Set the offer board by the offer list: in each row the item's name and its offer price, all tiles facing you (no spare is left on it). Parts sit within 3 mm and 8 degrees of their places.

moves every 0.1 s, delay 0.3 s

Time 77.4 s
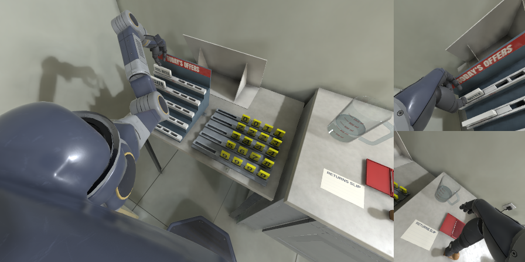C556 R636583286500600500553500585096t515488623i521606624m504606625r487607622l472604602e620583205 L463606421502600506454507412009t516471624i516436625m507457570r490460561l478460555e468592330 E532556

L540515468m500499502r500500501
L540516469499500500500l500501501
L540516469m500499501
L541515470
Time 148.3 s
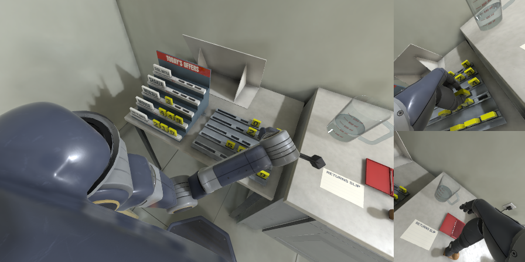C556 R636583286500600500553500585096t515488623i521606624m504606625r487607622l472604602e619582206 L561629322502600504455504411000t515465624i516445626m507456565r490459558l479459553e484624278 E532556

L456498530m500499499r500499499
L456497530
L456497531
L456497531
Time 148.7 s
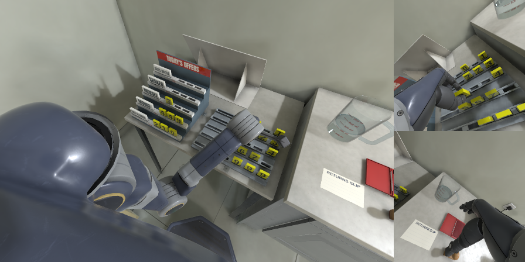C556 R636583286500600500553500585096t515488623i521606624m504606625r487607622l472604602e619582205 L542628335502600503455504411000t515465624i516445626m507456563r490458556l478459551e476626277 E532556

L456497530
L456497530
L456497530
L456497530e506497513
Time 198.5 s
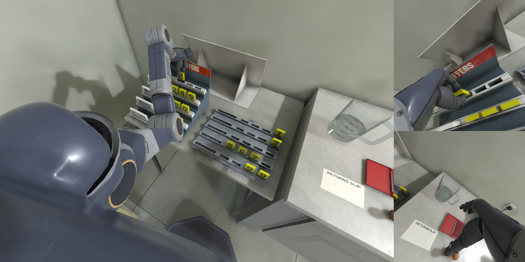C556 R636583286500600500553500585096t515488623i521606624m504606625r487607622l472604602e619583205 L483619411497600497457496410000t515465624i516445626m506455563r490458556l478458551e476602322 E532556

L500502499
hold
hold
hold
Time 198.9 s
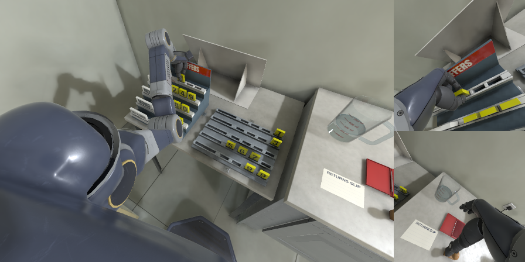C556 R636583286500600500553500585096t515488623i521606624m504606625r487607622l472604602e619583205 L483621410497600497457496410000t515464624i516445626m506455563r490457556l478458551e476603321 E532556

Lt501494498i501506498
L499498499t500499500i500501500
Lt500501500i500499500
L499496499t500503500i500498500
L499490499t500504500i499497500
L500482499t500506500i499492499m500500502r500501502l500501501
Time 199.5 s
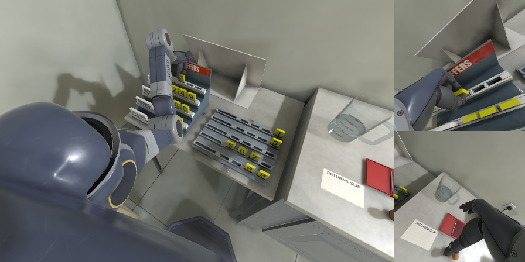C556 R636583286500600500553500585096t515488623i521606624m504606625r487607622l472604602e619583205 L483621410497600497457496410002t515466624i516443626m506455563r490457556l478458551e476603321 E532556

L502473495t500504500m500502506r500503503l500500503
L506469489t500501500m500501504r500502506l501502505
L516477476m500501506r500501504l500501503
L525490463m500500505l501502503
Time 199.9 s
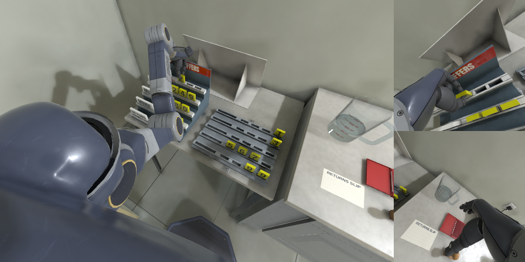C556 R636583286500600500553500585096t515488623i521606624m504606625r487607622l472604602e619583205 L483614410497600497457496410010t515471624i515437625m507456565r490459558l478459552e476600323 E532556

L529502456500500500500i500501500m500500505r500500502l501501503
L530510455501500499500e514525468
L530514455m500500502r500500502
L530514456r500500502l500500502
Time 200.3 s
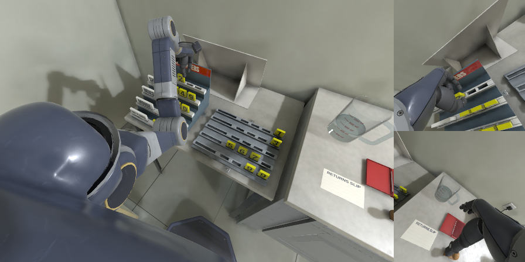C556 R636583286500600500553500585096t515488623i521606624m504606625r487607622l472604602e619583205 L492608396497600498457497410010t515471624i515435625m507457572r490460562l479461557e481606317 E532556

L529514456r500500502
L529514456500501499500r500500502l500500501
L530513456
L530513456
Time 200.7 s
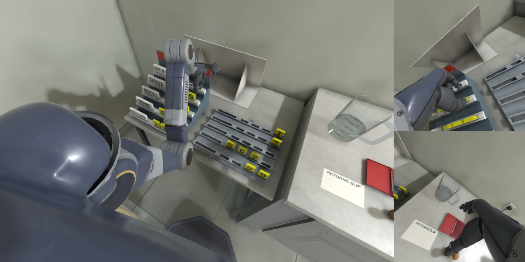C556 R636583286500600500553500585096t515488623i521606624m504606625r487607622l472604602e619582205 L506614377498600499457498410010t515471624i515435625m507457574r490460565l479461560e484616301 E532556

L529513456500500499500
L529514456
L529514456
L529513456500500499500
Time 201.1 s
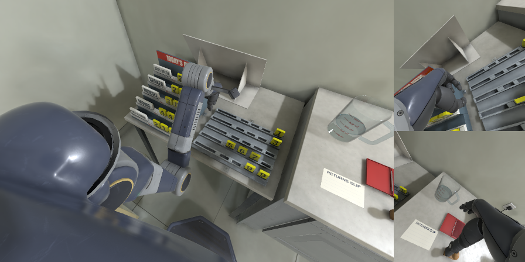C556 R636583286500600500553500585096t515488623i521606624m504606625r487607622l472604602e619582205 L519620358499600500457500410010t515471624i515435625m507457574r490460566l479461560e481623287 E532556

L529513456501500499500
L530513456
L530513457
L529514457500501499500
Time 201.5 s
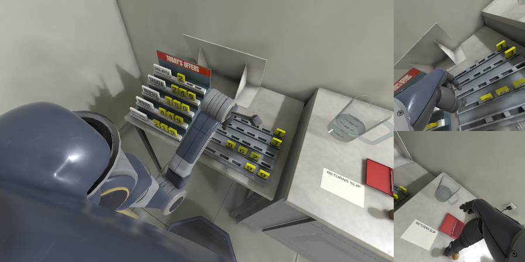C556 R636583286500600500553500585096t515488623i521606624m504606625r487607622l472604602e619582205 L532626339500600501457501410010t515471624i515435625m507457574r490460566l479461560e476626277 E532556

L528516457
L527519459
L521523468500500499500
L513528479
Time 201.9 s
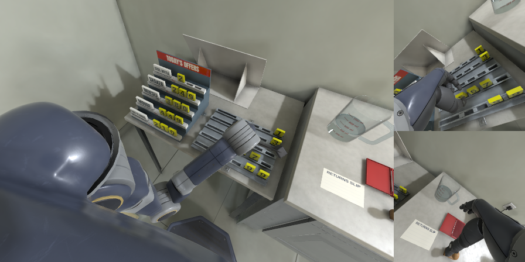C556 R636583286500600500553500585096t515488623i521606624m504606625r487607622l472604602e619582206 L546632320501600502456502410010t515471624i515435625m507457574r490460566l479461560e473627273 E532556

L506528489
L501524496
L499518499
L499511500
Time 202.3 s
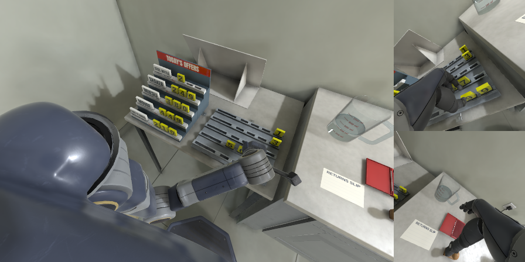C556 R636583286500600500553500585096t515488623i521606624m504606625r487607622l472604602e619582206 L553644310501600502456502410010t515471624i515435625m507457574r490460566l479461560e470627271 E532556

L499505500
hold
hold
hold
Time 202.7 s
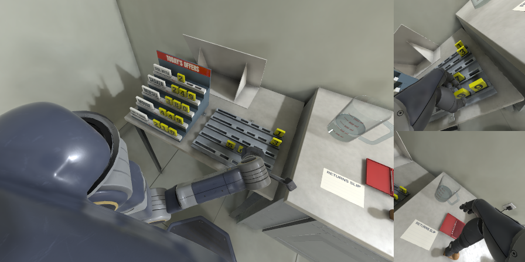C556 R636583286500600500553500585096t515488623i521606624m504606625r487607622l472604602e619582206 L553649310502600502456502410010t515471624i515435625m507457574r490460566l479461560e468627270 E532556

hold
hold
L498500501
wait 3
Lt500495500i500504500
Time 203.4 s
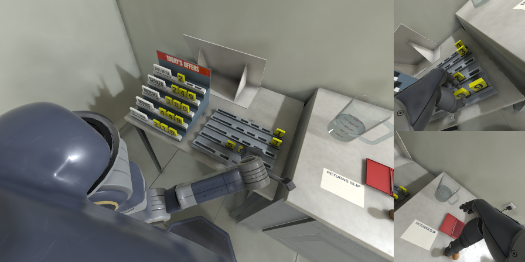C556 R636583286500600500553500585096t515488623i521606624m504606625r487607622l472604602e619582206 L553649310502600502456502410010t515471624i515435625m507457574r490460566l479461560e468627270 E532556

hold
Lt500495500i500504500
Lt500496500i500504500
Lt500496500i500504500
Lt500496500i500504500
Lt500498499i500502499
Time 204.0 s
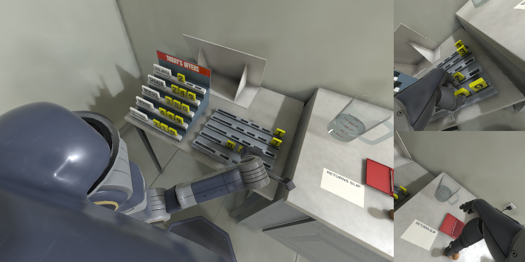C556 R636583286500600500553500585096t515488623i521606624m504606625r487607622l472604602e619582206 L553649310502600502456502410002t515466624i516440625m507457574r490460566l479461560e468627270 E532556

Lt501494498i501506498m500500499r500500499l500500499
Lt501490496i502510496m500500497r500500497l501500497
Lt501489496i502510496
L498495499i502511496m500500497r500500497l501499497
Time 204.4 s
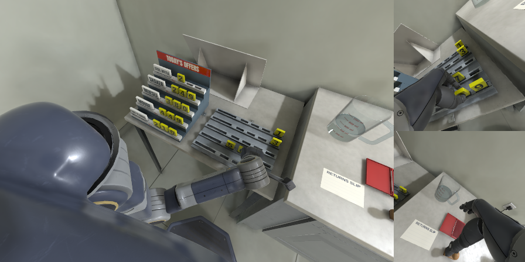C556 R636583286500600500553500585096t515488623i521606624m504606625r487607622l472604602e619582206 L553649310502600502456502410000t515464625i516442625m507456574r490460566l478461560e468627270 E532556

L498486499i501510497m500500497r500500497l501499497
L497478503m500500497
L495473509m500500497r500500497l500500498
L489473520
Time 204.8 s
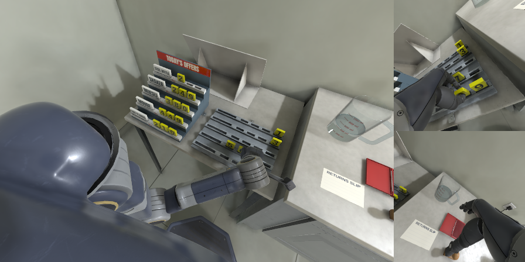C556 R636583286500600500553500585096t515488623i521606624m504606625r487607622l472604602e619582206 L552648310502600502456502410000t515463624i516443625m507456570r490460562l479461556e468627271 E532556

L482477533m500500497r500499497l500500498
L477481542
L476483544m500500497r500499498l500499498
L476485544501500500500
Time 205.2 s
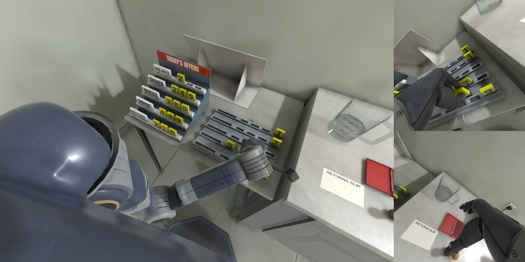C556 R636583286500600500553500585096t515488623i521606624m504606625r487607622l472604602e619582206 L549637316502600502456502410000t515463624i516443625m507456567r490460559l479460554e472627273 E532556

L476485544
L476485544m500499499r499499499l500499499
L476485544
L475485544
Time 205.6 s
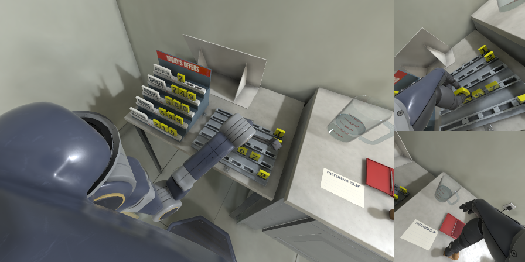C556 R636583286500600500553500585096t515488623i521606624m504606625r487607622l472604602e619582205 L540630336501600502456503410000t515463624i516443625m507456564r490459557l478459551e475626277 E532556

L475485545
L476484544
L475484543
L473484542
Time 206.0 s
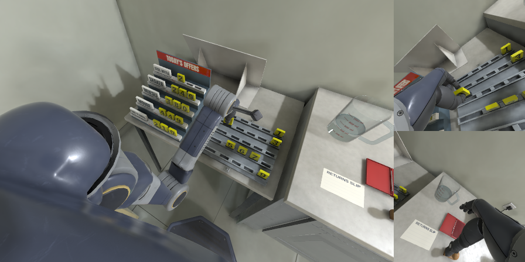C556 R636583286500600500553500585096t515488623i521606624m504606625r487607622l472604602e619582205 L529624355501600502456503410000t515463624i516443625m507455563r490458556l478458551e481623286 E532556

L471485541
L469485540
L468484539
L466484537e501481529
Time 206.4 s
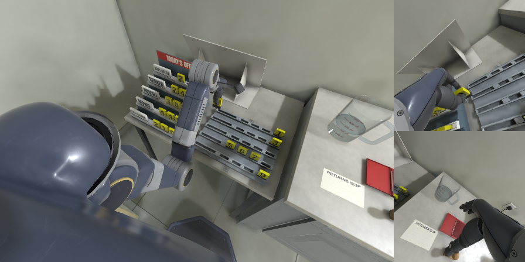C556 R636583286500600500553500585096t515488623i521606624m504606625r487607622l472604602e619582205 L519617374501600502456502410000t515463624i516443625m507455563r490458556l478458551e484617299 E532556

L465485536
L466488533
L469493529
L475501522
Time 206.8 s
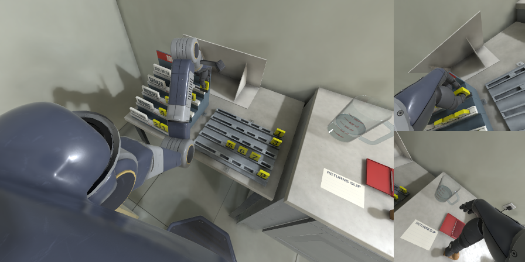C556 R636583286500600500553500585096t515488623i521606624m504606625r487607622l472604602e619582205 L505611391501600502456502410000t515463624i516443625m507455563r490458556l478458551e484609312 E532556

L484509514
L491513508
L496512503
L498507500
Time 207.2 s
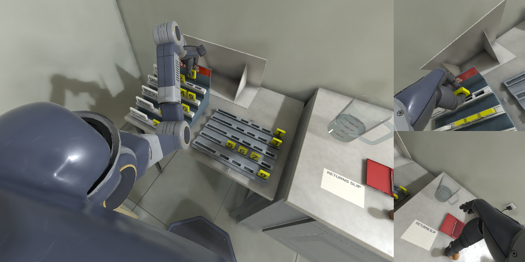C556 R636583286500600500553500585096t515488623i521606624m504606625r487607622l472604602e619582205 L493610403501600502456502410000t515463624i516443625m507455563r490458556l478458551e481604318 E532556

hold
hold
L499500499
hold
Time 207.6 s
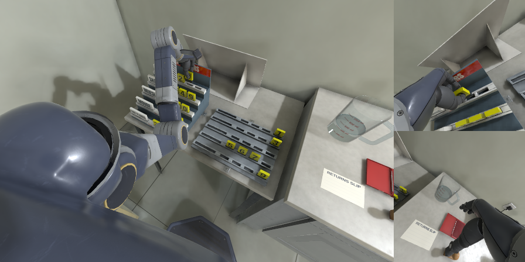C556 R636583286500600500553500585096t515488623i521606624m504606625r487607622l472604602e619582205 L492614405501600502456503410000t515463624i516443625m507455563r490458556l478458551e480606317 E532556

hold
hold
L500499499
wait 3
L499505498503501498500
L498509497505501497500
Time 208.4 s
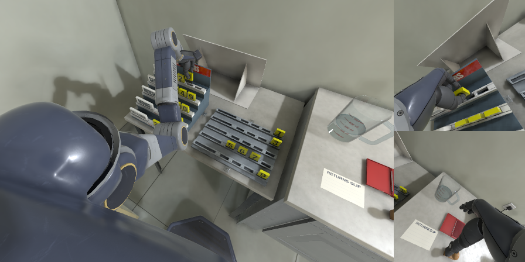C556 R636583286500600500553500585096t515488623i521606624m504606625r487607622l472604602e619582205 L492614405501600503456503410000t515463624i516443625m507455563r490458556l478458551e480606317 E532556

L498510497i502511496r500499500
L499508499501500499500
L500508500
L499508499
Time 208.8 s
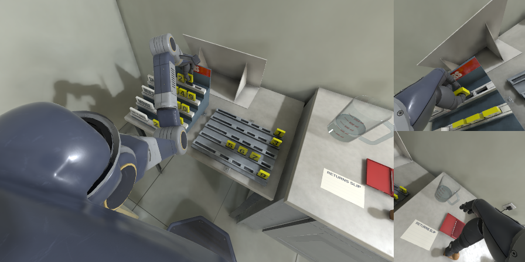C556 R636583286500600500553500585096t515488623i521606624m504606625r487607622l472604602e619582205 L492617404504600507455508411000t515463624i516443625m507455563r490458556l478458551e479609314 E532556

L499507499
L499505499
hold
hold
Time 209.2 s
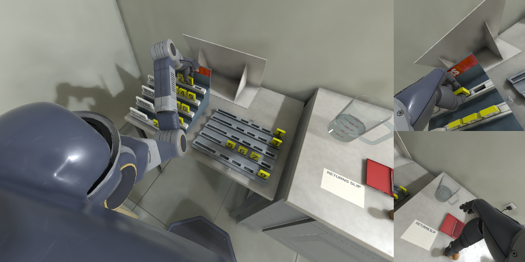C556 R636583286500600500553500585096t515488623i521606624m504606625r487607622l472604602e619582205 L492621404504600507455508411000t515463624i516443625m507455563r490457556l478458551e479610312 E532556

Lt501493498i501508497
L499499500t500498499i500503499
Lt500501500i500499500
L499497499t500502500i500498500
L499490499t500503500i500497500
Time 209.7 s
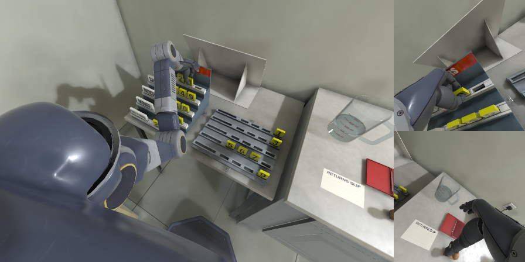C556 R636583286500600500553500585096t515488623i521606624m504606625r487607622l472604602e619582205 L492621404504600507455508411000t515463624i516443625m507455563r490457556l478458551e479610312 E532556

L500481498t500504500i499496500
L502472495t500505500i499496500m500502503r500501502l500501504
L507468490i499497500m500503505r500502506l500501503
L517477476i500498500m499501507r500500505l501502506
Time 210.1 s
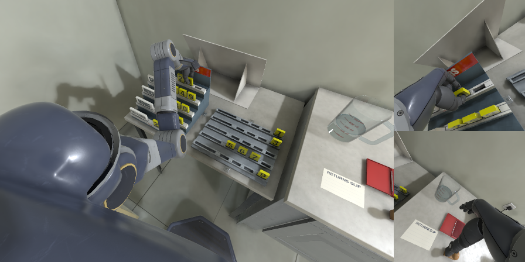C556 R636583286500600500553500585096t515488623i521606624m504606625r487607622l472604602e619582205 L492618404504600507455508411004t515466624i516440625m507455563r490457556l478458551e479609314 E532556

L526490463r500500502l501501503
L530502456m500500504r500500502l500500503
L531509455499500501500m500500502r500500502l500500502
L530513455m500500502r500500502
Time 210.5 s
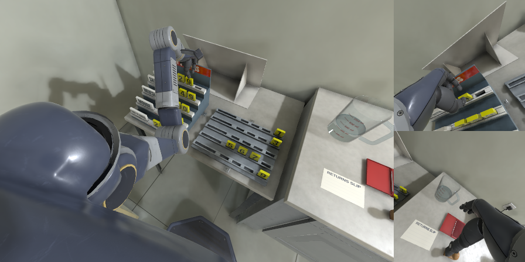C556 R636583286500600500553500585096t515488623i521606624m504606625r487607622l472604602e619582205 L497608397504600507456508411009t515470624i515436625m506457569r490458561l478460556e482610311 E532556

L530514456m500499502r500500502l501500501
L530514456498500500500l501500501
L531513456m500499502
L531513456r500501501
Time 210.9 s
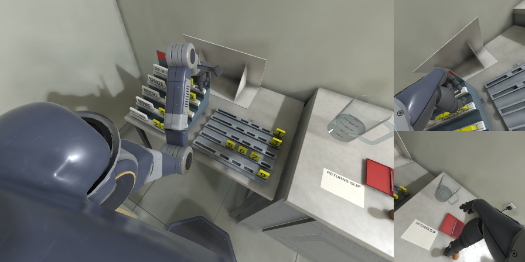C556 R636583286500600500553500585096t515488623i521606624m504606625r487607622l472604602e619582205 L511612378503600507456508411009t515470624i515435625m506457572r490459564l478461558e483618297 E532556

L530513456
L530513456499500500500r500501501
L530513456499500501500
L530513456
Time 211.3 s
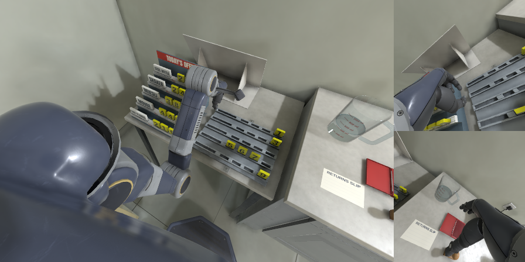C556 R636583286500600500553500585096t515488623i521606624m504606625r487607622l472604602e619582205 L524618358503600506456507411010t515470624i515435625m506456574r490459565l479461559e480623285 E532556

L531513456499500500500
L531513456
L530513456499500500500
L530513456
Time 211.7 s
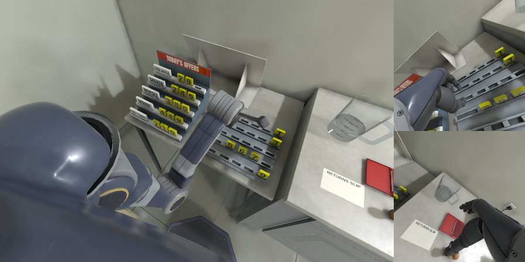C556 R636583286500600500553500585096t515488623i521606624m504606625r487607622l472604602e619582205 L538624339502600505456506410010t515470624i515435625m506456574r490460566l479461559e477625278 E532556

L530513457499500501500
L529515457
L528518459499500500500
L521524468
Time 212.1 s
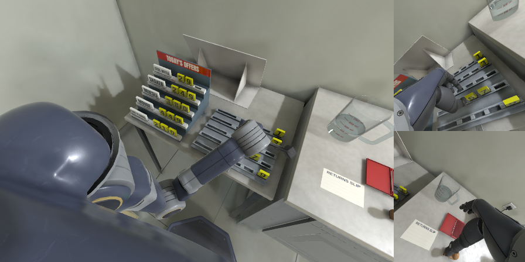C556 R636583286500600500553500585096t515488623i521606624m504606625r487607622l472604602e619582206 L552630320502600504456505410010t515470624i515435625m506456574r490460566l479461559e479625275 E532556

L514528479
L506528489
L501524496
L499518499
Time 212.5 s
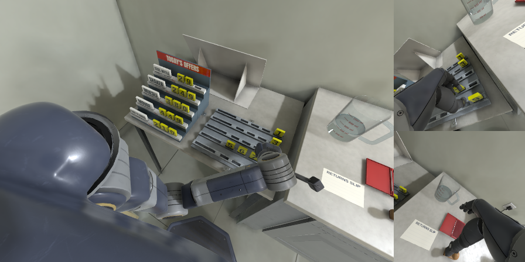C556 R636583286500600500553500585096t515488623i521606624m504606625r487607622l472604602e619582206 L563639305501600503456504410010t515470624i515435625m506456574r490460566l479461559e480625273 E532556

L499511500
L499505500
hold
hold
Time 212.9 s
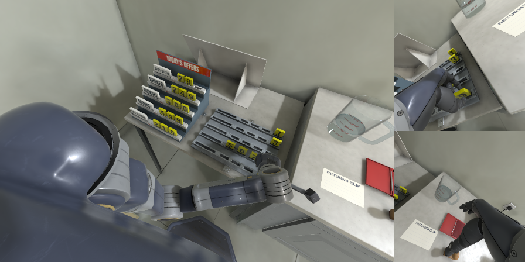C556 R636583287500600500553500585096t515488623i521606624m504606625r487607622l472604602e619582206 L564649303501600503456503410010t515470624i515435625m506456574r490460566l479461559e477626272 E532556

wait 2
Lt500497500i500503500
Lt500496500i500504500
Li500504500
Lt500497500i500505500
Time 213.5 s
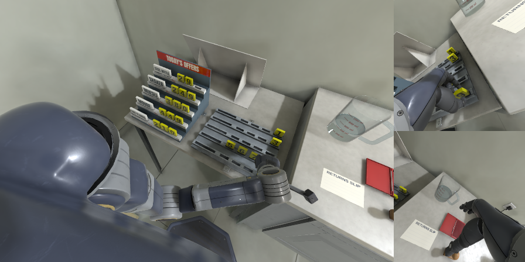C556 R636583286500600500553500585096t515488623i521606624m504606625r487607622l472604602e619582206 L564649303501600503456503410009t515470624i515435625m506456574r490460566l479461559e477626272 E532556

Lt500497500i500505500
Lt500497500i501505500
Lt500497500
Li501504498m500500499
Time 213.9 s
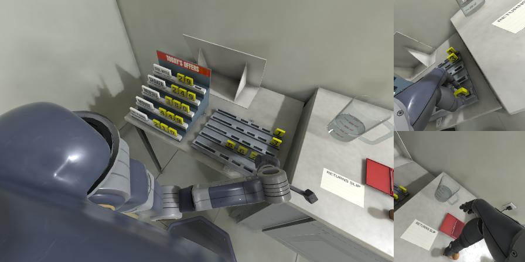C556 R636583286500600500553500585096t515488623i521606624m504606625r487607622l472604602e619582206 L564649303501600503456503410002t515466624i516441626m506456574r490460566l479461559e477626272 E532556

Lt501493498i501508497m500500497r500500498l500500498
Lt501489496i501511496r500500497
L499498500m500500497r500500497l501500497
L498490500t501489496i502511496m500500497r500500497
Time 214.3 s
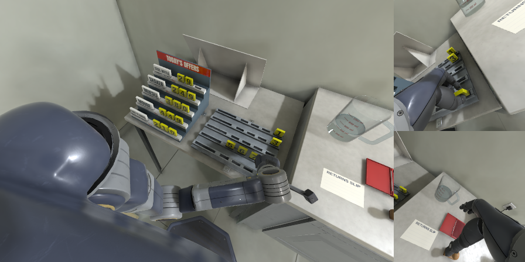C556 R636583286500600500553500585096t515488623i521606624m504606625r487607622l472604602e619582206 L564649303501600503456503410000t515465625i516443625m506456574r490460566l479461559e477626272 E532556

L498480500m500500497r500500497l501499498
L495472505t501490497m500500497r500500497l500500498
L491469512
L482472526m500500497r500499497l500500498
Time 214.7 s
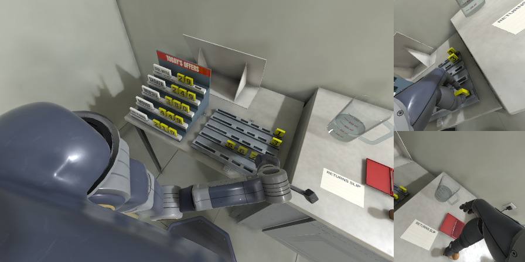C556 R636583286500600500553500585096t515488623i521606624m504606625r487607622l472604602e619582206 L564647303501600503456503410000t515464624i516444625m507456570r490460562l479460556e478626273 E532556

L474478538
L470483544m500500497r500499498l500499498
L469486545
L468487546m500499498r500499499
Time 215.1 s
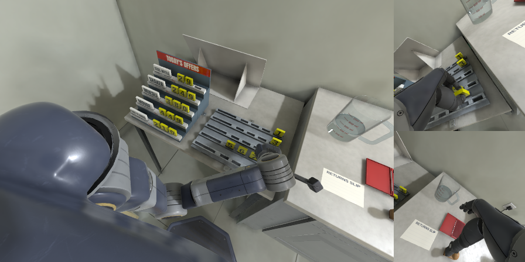C556 R636583287500600500553500585096t515488623i521606624m504606625r487607622l472604602e619582206 L559635311502600503456503410000t515464624i516444625m507456566r490459559l479460553e479625275 E532556

L469487546
L469487546t502489497m500499499r500499499l500499499
L469487546
L469487546
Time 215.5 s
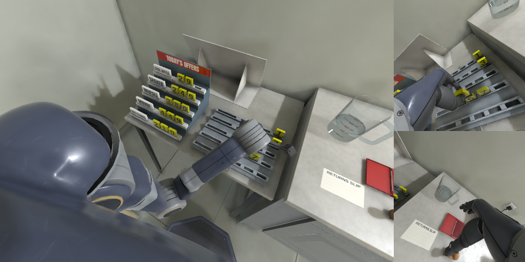C556 R636583286500600500553500585096t515488623i521606624m504606625r487607622l472604602e619582206 L546629331501600503456503410000t515464624i516444625m507455564r490459557l478459552e478625278 E532556

L468488546500500500500e511493518
L468487546
L469487545
L469487545
